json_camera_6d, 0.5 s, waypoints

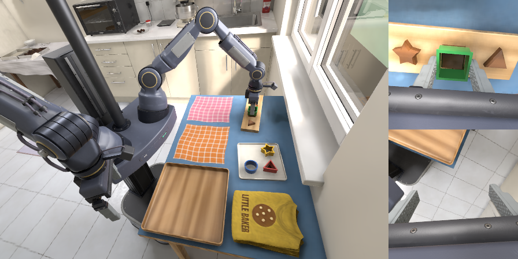R -208 172 496, 12 72 68, 27 64 -72, 110. L 317 -110 1018, 12 72 68, -31 68 -66, 48. Base. Camera 716, -12 -72 -68
{"right": {"position": [-0.208, 0.172, 0.496], "rotation": [0.955, -0.273, 0.113, 0.268, 0.637, -0.723], "gripper": 0.110}, "left": {"position": [0.317, -0.110, 1.018], "rotation": [0.942, 0.136, -0.308, -0.315, 0.680, -0.662], "gripper": 0.048}, "base": [0.000, 0.000, 0.000]}

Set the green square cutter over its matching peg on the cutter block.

{"right": {"position": [-0.209, 0.172, 0.496], "rotation": [0.955, -0.273, 0.113, 0.268, 0.638, -0.722], "gripper": 0.110}, "left": {"position": [0.319, -0.101, 1.027], "rotation": [0.942, 0.136, -0.308, -0.315, 0.681, -0.662], "gripper": 0.063}, "base": [0.000, 0.000, 0.000]}
